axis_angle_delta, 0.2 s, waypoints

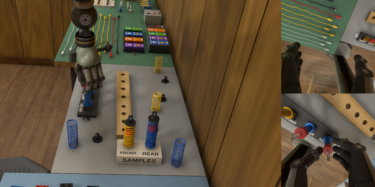R 402 -180 928, 1 -3 -100, 47 -88 4, 23, tips 0 -21 145, 23 19 147, 0 19 147, -23 18 147. L 445 275 1079, 0 0 -100, 0 -100 0, 126, tips 0 76 145, 23 -74 147, 0 -74 147, -23 -74 147. Base. Camera 312 -1001 1451, 27 79 -55, 96 -27 8

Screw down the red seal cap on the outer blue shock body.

right position: 0.0 0.0 0.0; rotation: -0.07 0.37 -0.93 0.1; gripper: 0.6; thumb: 0.0 0.5 0.0; index: 0.0 -0.5 0.0; middle: 0.0 -0.5 0.0; ring: 0.0 -0.4 0.0
left position: 0.0 0.0 0.0
base: 0.0 0.0 0.0
